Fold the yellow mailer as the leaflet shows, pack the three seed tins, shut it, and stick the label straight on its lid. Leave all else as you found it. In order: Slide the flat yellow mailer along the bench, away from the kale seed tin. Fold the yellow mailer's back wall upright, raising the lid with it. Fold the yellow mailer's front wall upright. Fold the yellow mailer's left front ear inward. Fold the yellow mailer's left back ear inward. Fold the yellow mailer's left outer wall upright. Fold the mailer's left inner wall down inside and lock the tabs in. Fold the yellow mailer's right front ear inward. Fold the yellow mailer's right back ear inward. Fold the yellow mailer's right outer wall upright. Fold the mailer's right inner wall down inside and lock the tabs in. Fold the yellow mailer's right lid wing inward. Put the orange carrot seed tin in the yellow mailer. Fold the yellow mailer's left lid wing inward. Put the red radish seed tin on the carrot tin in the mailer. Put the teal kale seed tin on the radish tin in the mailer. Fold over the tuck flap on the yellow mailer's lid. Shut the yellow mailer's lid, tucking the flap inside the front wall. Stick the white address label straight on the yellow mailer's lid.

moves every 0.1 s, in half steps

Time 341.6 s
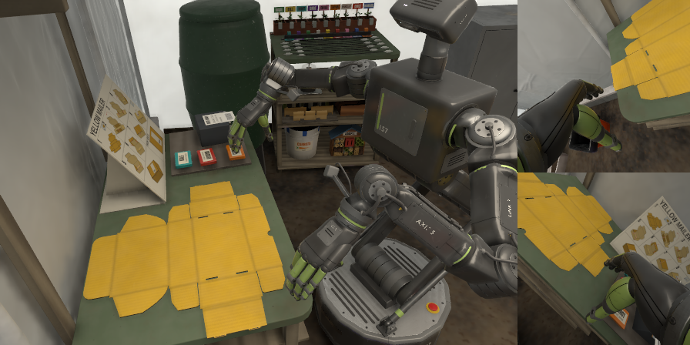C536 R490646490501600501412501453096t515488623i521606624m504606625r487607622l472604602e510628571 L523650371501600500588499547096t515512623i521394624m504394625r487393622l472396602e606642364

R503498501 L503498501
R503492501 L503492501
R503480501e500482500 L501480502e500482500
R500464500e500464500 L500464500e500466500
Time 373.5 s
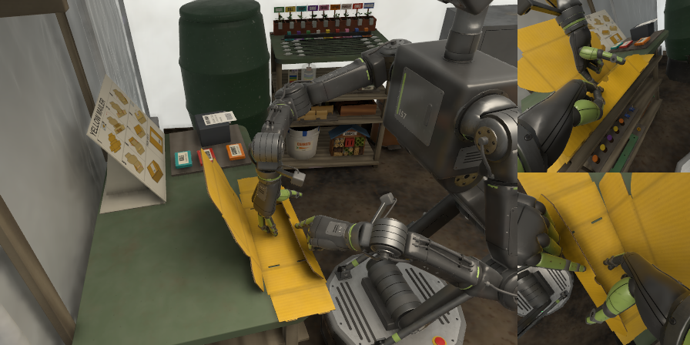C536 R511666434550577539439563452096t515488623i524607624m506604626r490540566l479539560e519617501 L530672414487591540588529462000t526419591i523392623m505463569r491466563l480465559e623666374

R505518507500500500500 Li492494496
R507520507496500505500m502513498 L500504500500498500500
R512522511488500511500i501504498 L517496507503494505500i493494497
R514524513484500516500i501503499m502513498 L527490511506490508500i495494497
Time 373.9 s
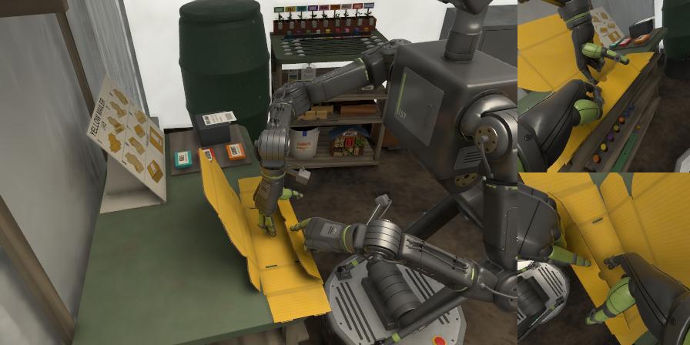C536 R511667434543583534434555449096t515488623i524610623m506605625r490540566l479539560e519619506 L529672414487591540588529462000t526418590i518388622m505463569r491466563l480465559e623666374

R516526513482498520500i500499500 L536492514508488512500i500494497
R516526513482498520500i499497501e511534548 L539498514510486515500i506496498
R512524511487500514500i499496502m502516497e512532535 L541506510509486516500i509499500e589496548
R510522508493500507500 L541512503509488516500i509501501e588488543
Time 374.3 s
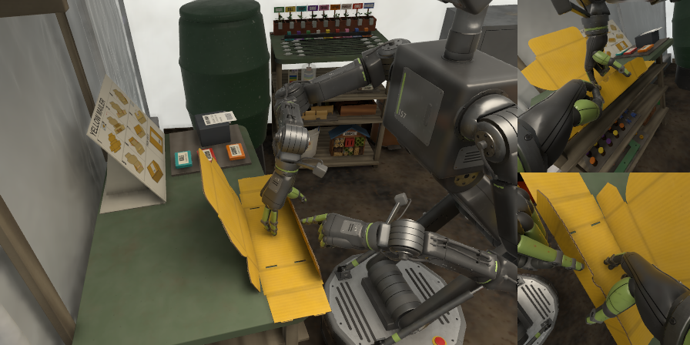C536 R513670436527594522426535442096t515488623i524608623m506605625r490540566l479539560e520624516 L537671416473586544587541472000t526417589i522385620m505463569r491466563l480465559e640666382

Ri500498501 L536520489507490514500i508501501e580478525
Rm502515497 L528524478505492511500i503503501e565472506
R501514502503500493500 L515518480i497503502e536480499
Li494501501e510494500
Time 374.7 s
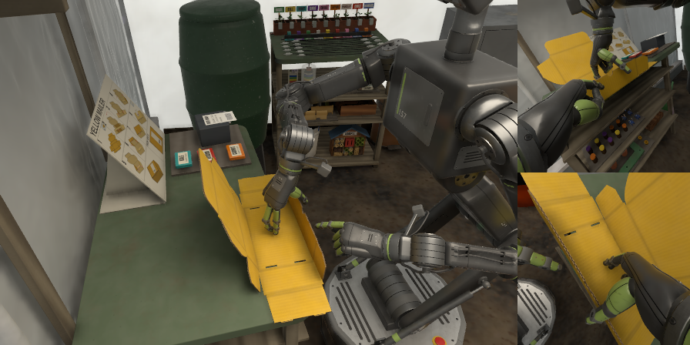C536 R514671436525595520425532442096t515487622i524606624m506607625r490540566l479539560e521625517 L544675413463581545584549479000t526417588i527388621m505463569r491466563l480465559e654661385

Rm503514498
Rt500501501 Li497501500
hold
R498516501
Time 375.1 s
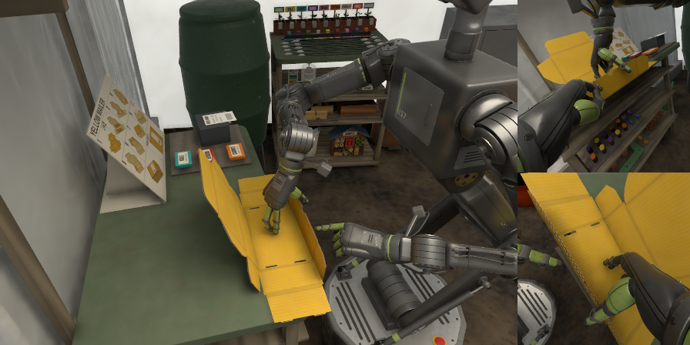C536 R514670436525595520425531442096t515486622i524606624m506607625r490540566l479539560e521625518 L544675413464582545584549479000t526418590i522389622m505463569r491466563l480465559e654661385

R498516501m504514497 L496500498
Rt500503500
L494502499
Rt500503500m503514497
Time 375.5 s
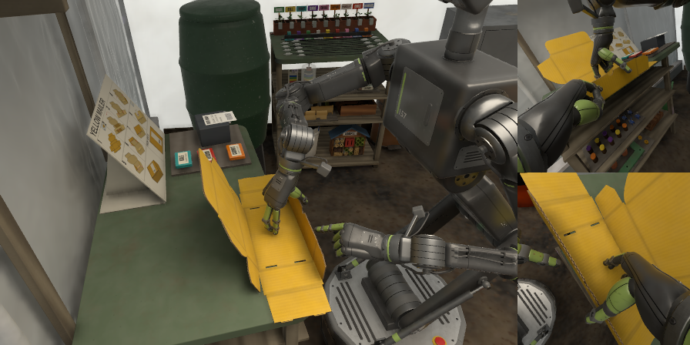C536 R514670436525595520425531442096t516489623i524606624m506606625r490540566l479539560e521625518 L543675413464582545584549479000t526418590i522389622m505463569r491466563l480465559e653661385

L496500498
Rt499502500m503514497
Rt499503500
Rt500502501
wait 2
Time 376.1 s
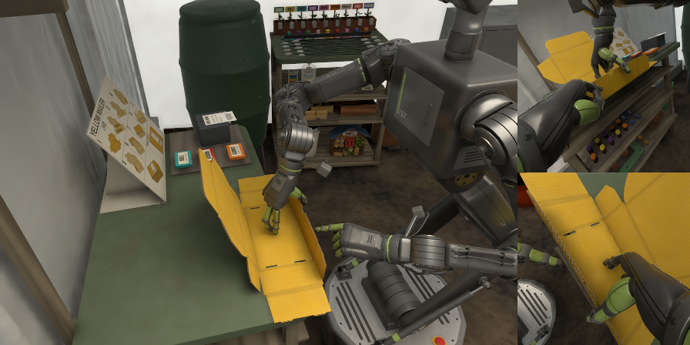C536 R514671436524595520425531442096t516490623i524606624m506606625r490540566l479539560e521625518 L543675413464582545584549479000t526418590i522389622m505463569r491466563l480465559e653661385

hold
hold
Rm503514497
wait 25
Rt499502500
hold
hold
Rt500501500
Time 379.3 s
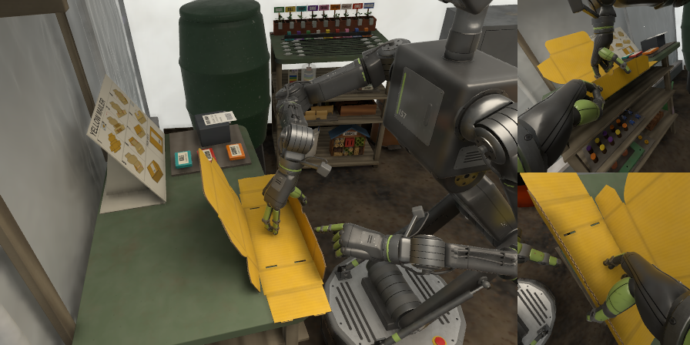C536 R514671436525595520425531442096t515491623i524606624m506606625r490540566l479539560e521625518 L543675413464582545584549479000t526418590i522389622m505463569r491466563l480465559e653661385

Rt500502501
L499500491508502497500
L498502480514504493500
Rt500501500 L497502463521506488500
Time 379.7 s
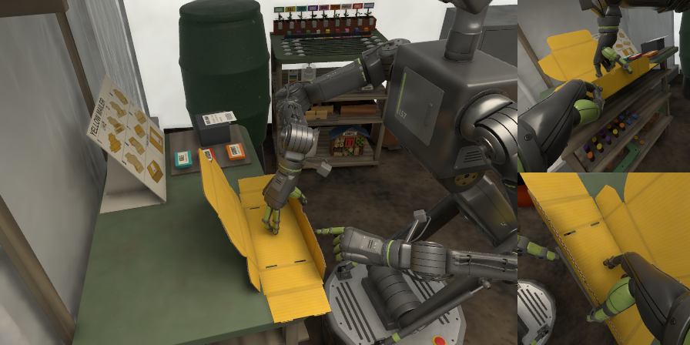C536 R514670436525595520425532442096t515491623i524606624m506607625r490540566l479539560e521625517 L543675410468579552586548481000t526418590i522389622m505463569r491466563l480465559e653660382

L497502453527510483500
L498500448531512481500
Rm503514498 L500500447531510481500
Rt501501500 L502500443526508485500
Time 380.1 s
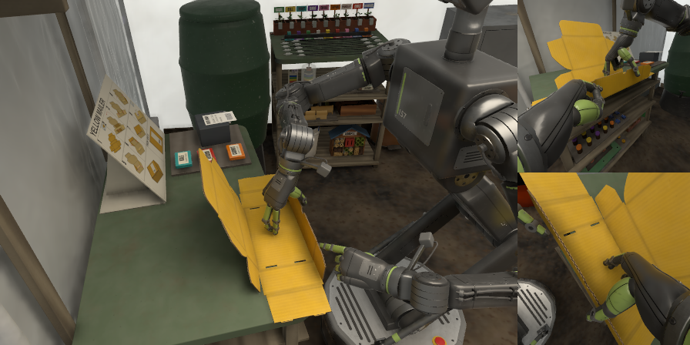C536 R514670436525595520425531442096t515492623i524606624m506606625r490540566l479539560e521625518 L544675400482569570590540484000t526418590i522389622m505463569r491466563l480465559e648658372

L504500439519506489500
L501500438512504492500
Rm503515497 L495498443
L472496463498504497500
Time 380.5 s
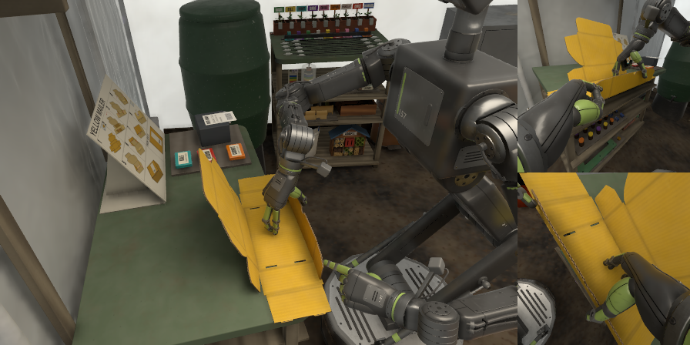C536 R513670436524595520425531442096t516492623i524606624m506606626r490540566l479539560e521625518 L545674387487564576591537484000t526418590i522390622m505463569r491466563l480465559e644656366

L448492485495508496500i500497499
Rt500499501 L440490498492518488500i500494497
Rt499496500 L445486502487524482500i499494497
L451482507484528480500i499494497
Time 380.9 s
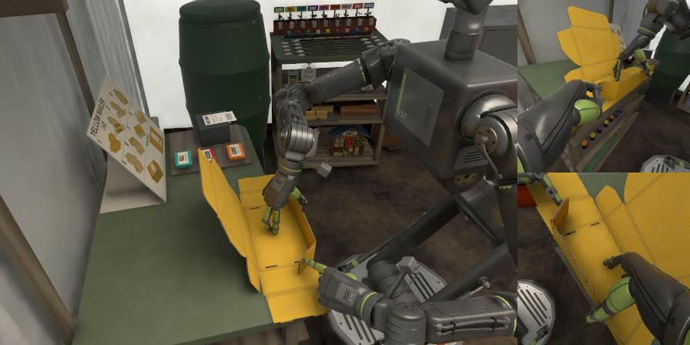C536 R513670436524595520425531442096t515489623i524606624m506606626r490540566l479539560e521625518 L534672386504570571591527468000t526418589i522387621m505463569r491466563l480465559e628654357

Rt499498499 L459482514484528480500i499494497
L463484521484528480500
L468484524484528480500i500501500
L473484528485528481500i501506503
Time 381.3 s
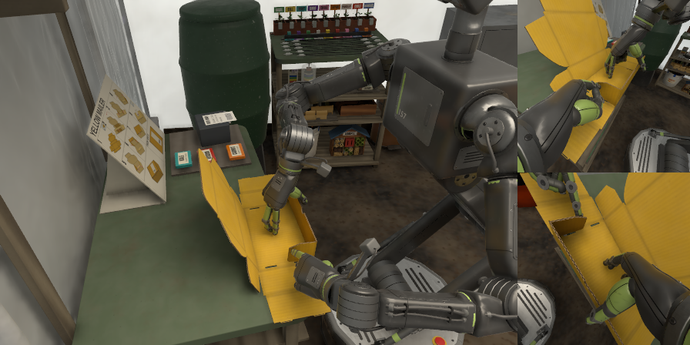C536 R513670436524595520425531442096t515487622i524606624m506606626r490540566l479539560e521625518 L528669390530575559585508447000t526417588i521384620m505463569r491466563l480465559e608649351

L478484532485528481500i501507503
Rm503515496 L487484534482528481500
Rt500501501 L494486533482530481500
L500488532483530483500
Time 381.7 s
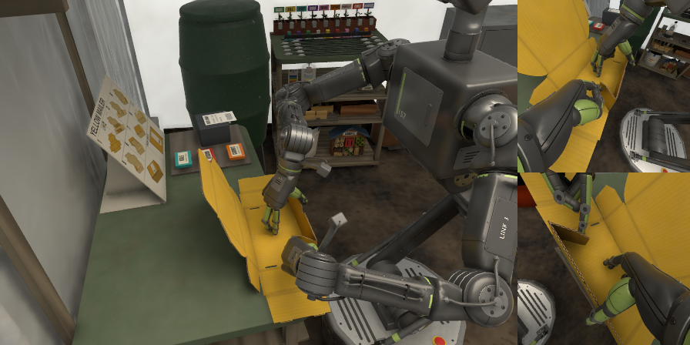C536 R513671436525595520425531442096t515486622i524606624m506606625r490540566l479539560e521625518 L526666396552575540571489430000t526417588i521390622m505463569r491466563l480465559e591644352

L504488531483528483500
Rt500503501m503515497 L514492527486520487500
Rt500504501 L520496522493512493500
Rt500505501 L516498513497506495500
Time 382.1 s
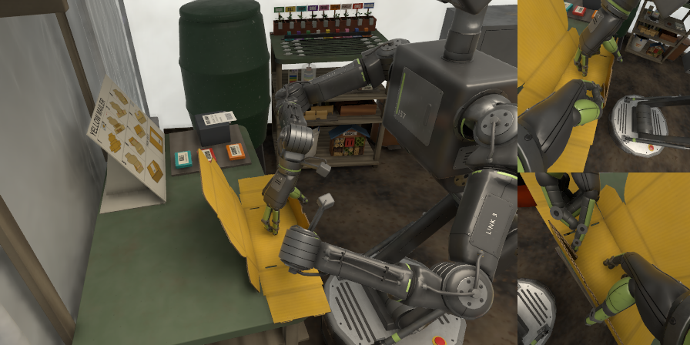C536 R513671436525595520425532442096t515487622i524606624m507607625r490540566l479539560e521625517 L530664401563573527560477423000t526417588i521390622m505463569r491466563l480465559e583642355

L506498505
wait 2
Rt499503500 L500500500
Rm502515498 L497500495503500501500
Rt499503500 L485492474506494505500
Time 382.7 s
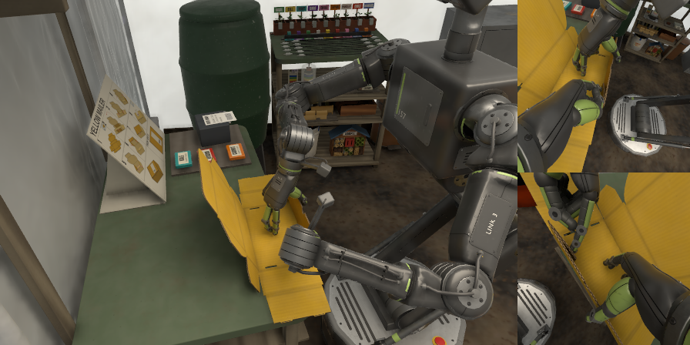C536 R513671436525595520425531442096t516491623i524606624m507606625r490540566l479539560e521625518 L530664400563573527560477423000t526417588i521389622m505463569r491466563l480465559e583642355

L471484452508484509500
L482472442505474507500
L499464442501466502500
L502466440499464498500
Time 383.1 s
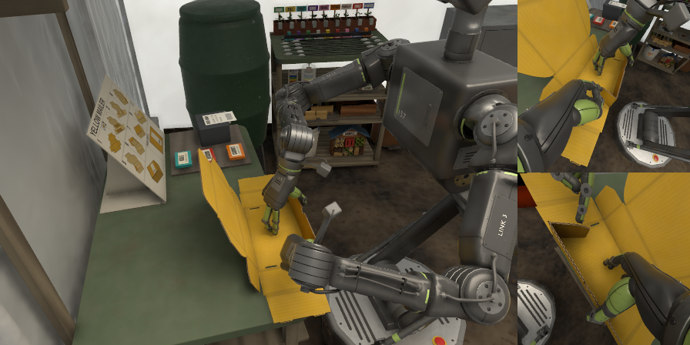C536 R513670436524595519425531442096t516491623i524606624m506606626r490540566l479539560e521625518 L526659390554574540574482435000t526417588i522389622m505463569r491466563l480465559e588639349

L493476434496464498500
L473488426495468496500
L458502422494472495500
Rm503516496 L442518433494476495500
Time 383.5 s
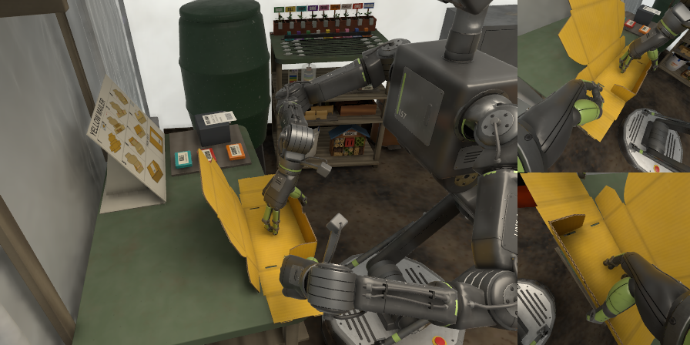C536 R513670436524595519425531442096t515492623i524606624m506606626r490540566l479539560e521625518 L521656374544575550587478455000t526417588i522390622m505463569r491466563l480465559e591635345

L431532450495482493500
L451526475497492495500
L481510494
hold
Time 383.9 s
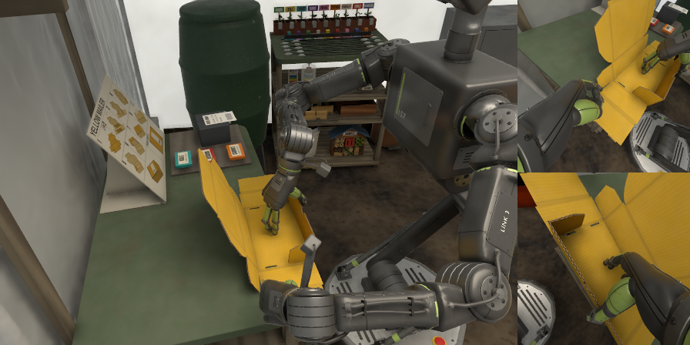C536 R513671436524595519425531442096t515492623i524606624m506606625r490540566l479539560e521625518 L512660367543574552589474463000t526417588i522390622m505463569r491466563l480465559e583633347

hold
hold
Rm502517496
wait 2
L499498503
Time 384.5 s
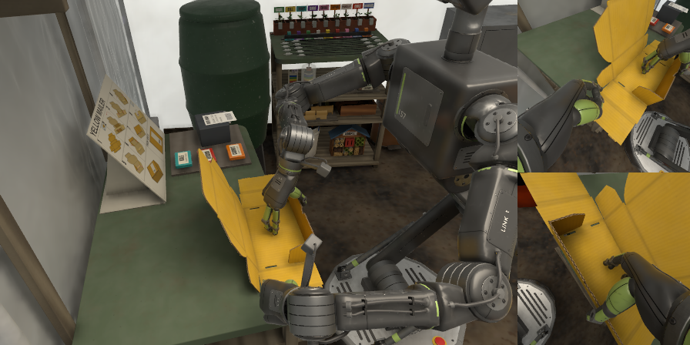C536 R513671436525595520425531442096t515492623i524606624m506606625r490540566l479539560e521625518 L512660367543574551589475463000t526417588i522390622m505463569r491466563l480465559e584633347

hold
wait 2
Rt500501500
L496504501
L466526500499500498500
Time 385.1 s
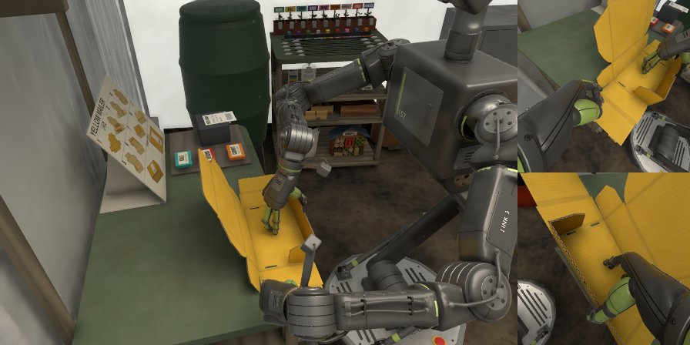C536 R513671436525595520425531442096t516492623i524606624m506606625r490540566l479539560e521625518 L511661367543574551589474463000t526417588i522390622m505463569r491466563l480465559e583633348

L433550502499500496500
L439554528498500494500
L466546553
L506520547497502499500
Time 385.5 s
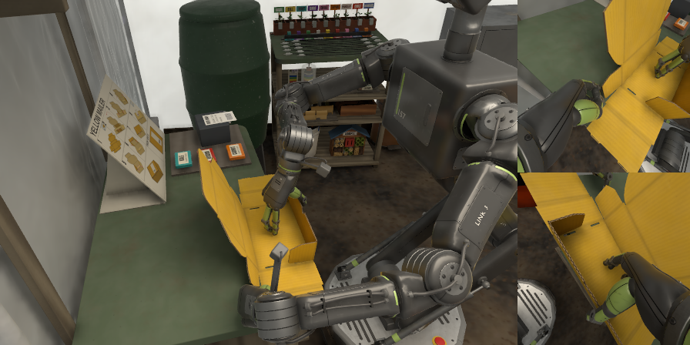C536 R513671436525595519425531442096t516492623i524606624m506606625r490540566l479539560e521625517 L501672374546573551588471463000t526417588i522390622m505463569r491466563l480465559e572633356

Rt500500501m503518497 L543492526497506502500
L556476517495512506500
L552474522491516508500
L539476536491520508500
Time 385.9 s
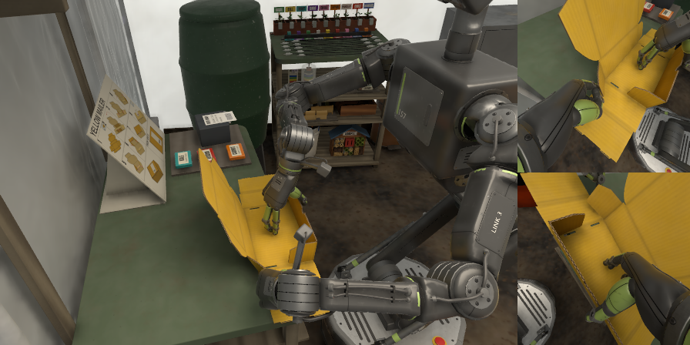C536 R513670436524595520425531442096t516490623i524606624m506606626r490540566l479539560e521625518 L512668378546578542586473456000t526417588i521388621m505463569r491466563l480465559e582637352

L527482549491522508500
Rt500502500 L510488556491522508500
L495494559492520510500
Rt499502500 L482500559490512514500
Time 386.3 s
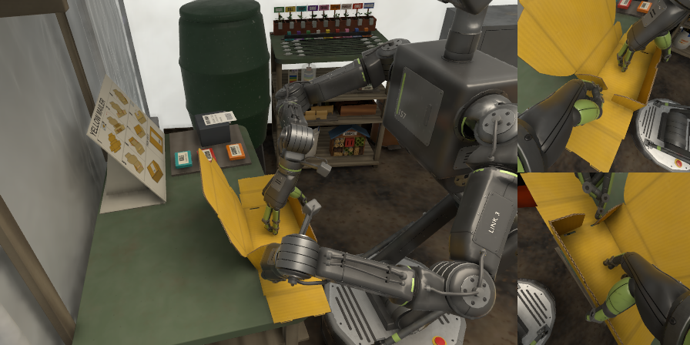C536 R513670436524595519425531442096t516492623i524606624m506606626r490540566l479539560e521625518 L513666390545584529580476445000t526417588i521390622m505463569r491466563l480465559e582639353

Rt499502501m503517496 L474506554486504515500
L473508545481492515500
Rm502517495 L477508538480484516500
L484508526483484514500
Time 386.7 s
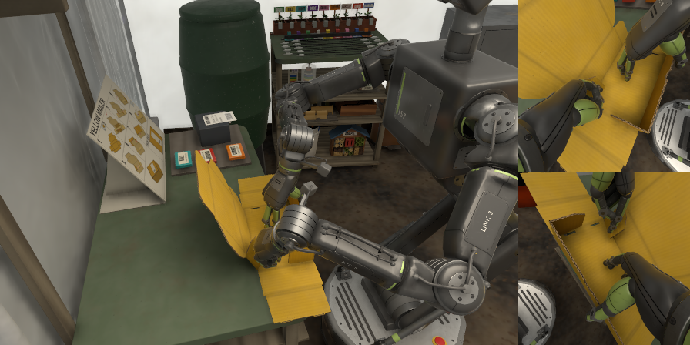C536 R513670436525595520425531442096t515491624i524606624m507607625r490540566l479539560e521625518 L508668399533592519586478454000t526417588i522391622m505463569r491466563l480465559e580641356

Rt500501500 L487506516487488509500
L492504510493492505500
Rm502515497
L499500498500500500500
Rm502515497 L499500498
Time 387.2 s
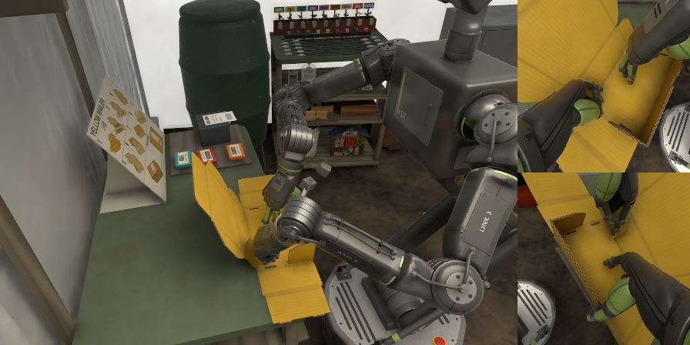C536 R513671436525595520425531442096t516492623i524606624m506608624r490540566l479539560e521625517 L506669400530594516589479459000t526417588i522391622m505463569r491466563l480465559e580642357

hold
Rm502514498 L500500500
L507498495505496504500
L513496491510492508500
L521494485517488515500
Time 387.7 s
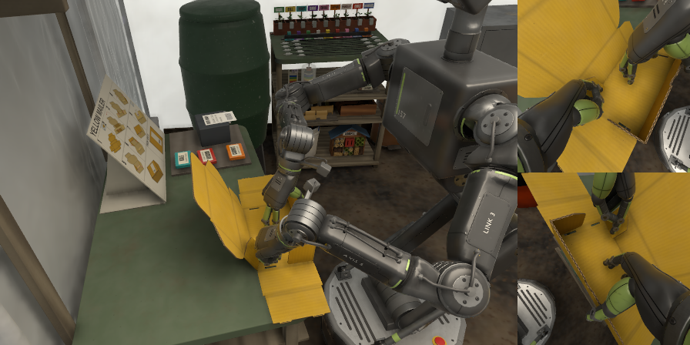C536 R513670436524595519425531442096t516492623i524606624m506607625r490540566l479539560e521625518 L508668400526594521591483461000t526417588i522390622m505463569r491466563l480465559e583643355

Rm502514497 L528492481523482518500
L528486478526480516500
L522478475528478512500
Rm502513498 L509464467529478507500
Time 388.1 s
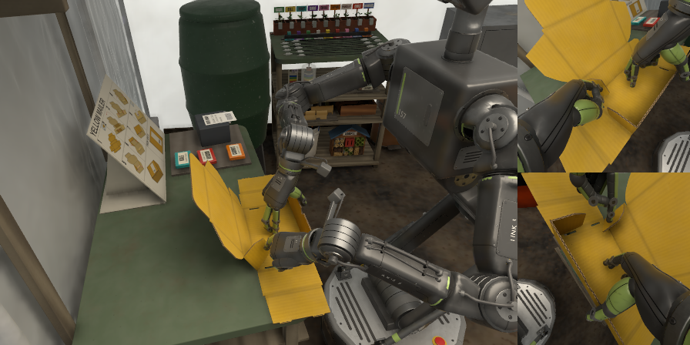C536 R513670436524595519425531442096t516492623i524606624m506608625r490540566l479539560e521625518 L513665396510591541596501473000t526417588i522390622m505463569r491466563l480465559e600646350

L502452460529478499500
L506462457531478496500
L516484457533478494500
Rm502512498 L526502457534480496500
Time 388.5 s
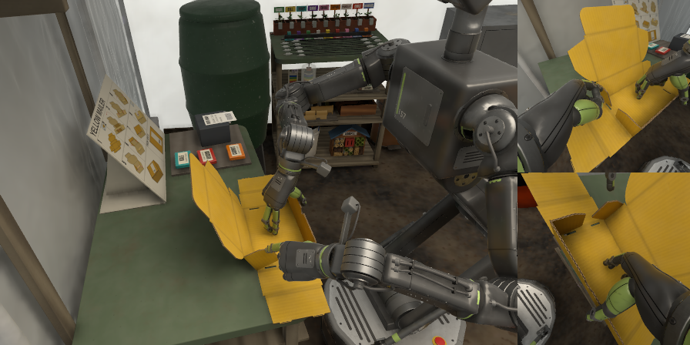C536 R513670436524595519425531442096t516492623i524606624m506607625r490540566l479539560e521625518 L515657388502579562599504491000t526417588i522390622m505463569r491466563l480465559e609645348

L531510457532482497500
L532514456533482499500
L534514454533482499500
L536514453533482499500
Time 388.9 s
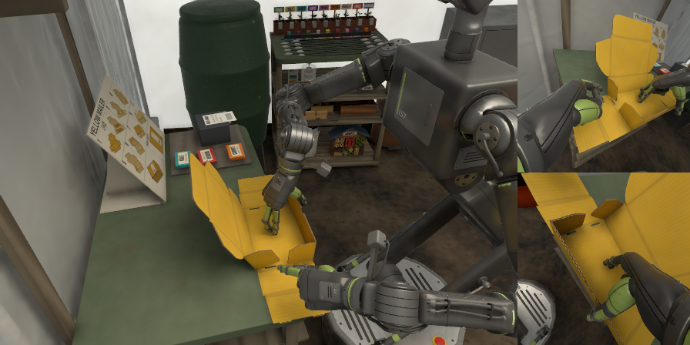C536 R513670436524595519425531442096t516492623i524606624m506607625r490540566l479539560e521625518 L522659378493561579600504506000t526417588i522390622m505463569r491466563l480465559e622648350

L534514454530482498500
L529512461528484498500
L520508469520488498500
Rm503511498 L510504483512494499500
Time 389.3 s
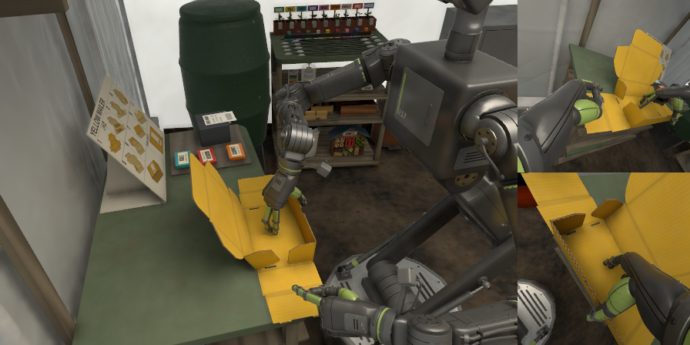C536 R513670436524595519425531442096t516492623i524606624m506607625r490540566l479539560e521625518 L528661370483544588598501519000t526417588i522390622m505463569r491466563l480465559e631651354

hold
L497500502
hold
hold
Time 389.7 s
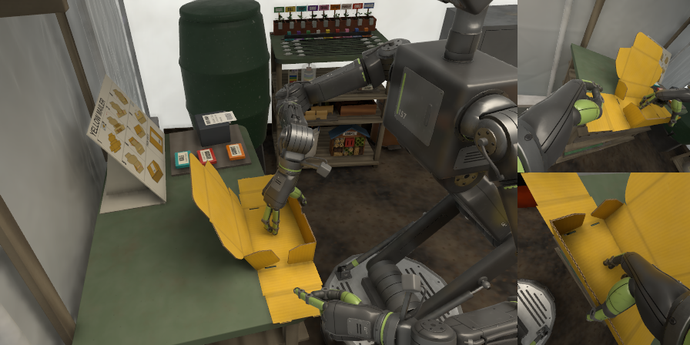C536 R513670436524595519425531442096t516492623i524606624m506607625r490540566l479539560e521625518 L529661369482542589598501519000t526417588i522390622m505463569r491466563l480465559e632652355

Rt499500500m502510498
hold
hold
Rt499501500
hold
Rt500501500
hold
Rm502509498
L498500501
hold
hold
Rm502509499
Rm502509500
hold
hold
hold
hold
Rm503509499
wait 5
Rm502508500
hold
hold
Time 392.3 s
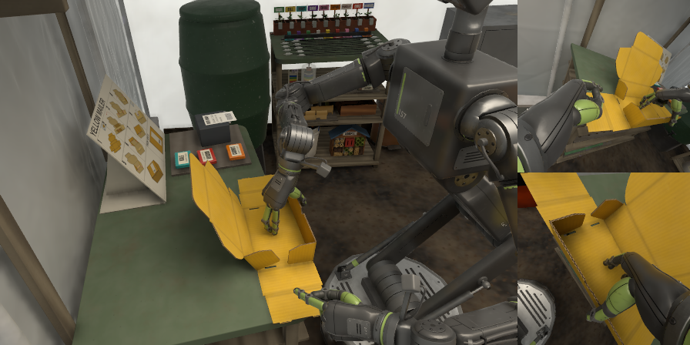C536 R513670436524595519425531442096t516492623i524606624m506606626r490540566l479539560e521625517 L529661369482542589598501519000t526417588i522390622m505463569r491466563l480465559e632652355

hold
hold
hold
Rm502509499
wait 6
Rm502509498
L500500500500498500500t496518519i501524504m500497522r499496502l499497501
L505506497506494501500t489563536i500531503m501461555
L513516494512490504500t490559531i502524501m501458550
L519526489520486508500t493543515i501510500r500498500l500499500
